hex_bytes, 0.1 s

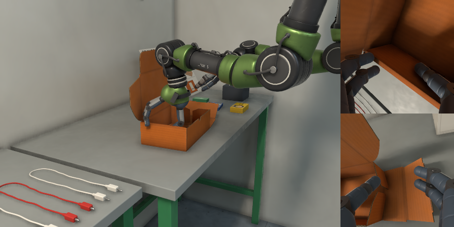R 122 243 1243, -75 64 15, 37 22 90, 52, tips 0 -35 145, 12 34 146, -12 34 147. L -39 317 956, -46 88 7, 88 47 -9, 58, tips 0 36 145, 12 -43 144, -12 -35 147. Base. Camera 387, 0 28 96, 100 1 0

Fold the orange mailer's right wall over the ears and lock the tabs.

7C79428168A9777858954800800800800800800800800800800800800800800800A6C800800800800800800800800800800800800
